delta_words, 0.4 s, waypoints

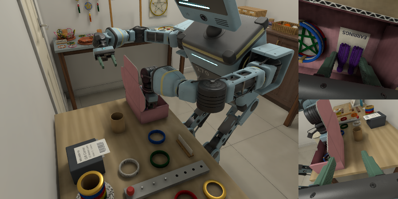R -217 440 983, 39 38 -84, -91 1 -42, 58. L -12 607 789, -8 100 -3, 39 1 -92, 51. Base. Camera 626, 0 56 83, 100 0 0

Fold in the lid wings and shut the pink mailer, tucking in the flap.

L right 1 up 62 near 2 ccw 1 close 15 B500500500
